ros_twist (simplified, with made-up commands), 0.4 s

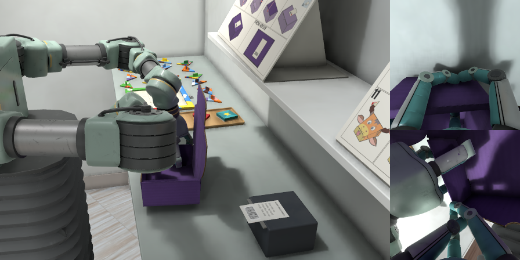R 407 113 836, 16 67 -72, -78 -36 -51, 22, tips 0 34 130, -4 -2 147, -17 6 155. L 488 129 769, 14 2 -99, 83 54 13, 9, tips 0 15 130, 0 2 131, -18 -10 132. Base. Camera 388 -908 1386, 13 89 -44, 99 -14 1

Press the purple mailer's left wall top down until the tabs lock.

right_twist: {linear: {x: 0.000, y: 0.000, z: 0.000}, angular: {x: 0.01, y: 0.00, z: -0.02}}
right_gripper: {position: 0.038}
right_thumb: {thumb_x: 0.000, thumb_y: 0.000, thumb_z: 0.000}
right_index: {index_x: 0.023, index_y: 0.019, index_z: 0.001}
right_middle: {middle_x: 0.003, middle_y: 0.006, middle_z: 0.001}
left_twist: {linear: {x: 0.000, y: 0.000, z: 0.000}, angular: {x: 0.00, y: 0.00, z: 0.00}}
left_gripper: {position: 0.000}
left_thumb: {thumb_x: 0.000, thumb_y: 0.003, thumb_z: 0.002}
left_index: {index_x: 0.005, index_y: -0.002, index_z: 0.008}
left_middle: {middle_x: -0.005, middle_y: -0.003, middle_z: 0.005}
cmd_vel: {linear: {x: 0.000, y: 0.000}, angular: {z: 0.000}}
